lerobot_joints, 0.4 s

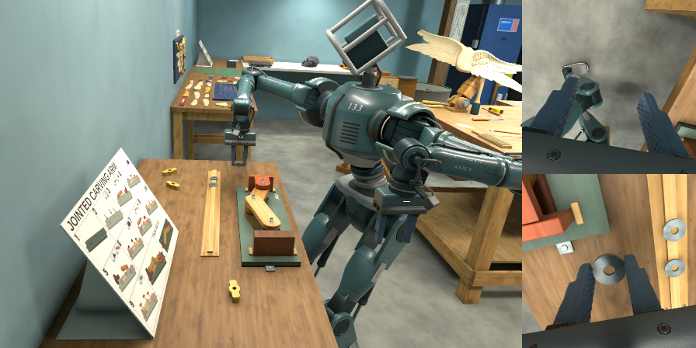R joints 110 66 -115 128 -88 80 -6, 353 -258 112, 1 -1 -100, 92 -39 1, 30. L joints 103 104 -93 130 93 -99 -84, 272 420 157, 0 0 -100, 94 -34 0, 60. Torso joints 376. Base. Camera 957 973 631, -46 -80 -38, -88 47 6
{"right_j1.pos": 109.5, "right_j2.pos": 65.5, "right_j3.pos": -114.5, "right_j4.pos": 128.0, "right_j5.pos": -88.2, "right_j6.pos": 80.1, "right_j7.pos": -6.2, "right_grip.pos": 28, "left_j1.pos": 102.7, "left_j2.pos": 103.6, "left_j3.pos": -93.4, "left_j4.pos": 129.9, "left_j5.pos": 93.4, "left_j6.pos": -98.8, "left_j7.pos": -83.5, "left_grip.pos": 55, "t1.pos": 376.1, "forward.pos": 0.0, "left.pos": 0.0, "turn_left.pos": 0.0}

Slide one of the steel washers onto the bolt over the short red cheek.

{"right_j1.pos": 110.1, "right_j2.pos": 50.5, "right_j3.pos": -111.2, "right_j4.pos": 131.7, "right_j5.pos": -84.3, "right_j6.pos": 77.7, "right_j7.pos": 11.3, "right_grip.pos": 0, "left_j1.pos": 102.7, "left_j2.pos": 103.6, "left_j3.pos": -93.4, "left_j4.pos": 129.9, "left_j5.pos": 93.5, "left_j6.pos": -98.8, "left_j7.pos": -83.5, "left_grip.pos": 55, "t1.pos": 376.0, "forward.pos": 0.0, "left.pos": 0.0, "turn_left.pos": 0.0}
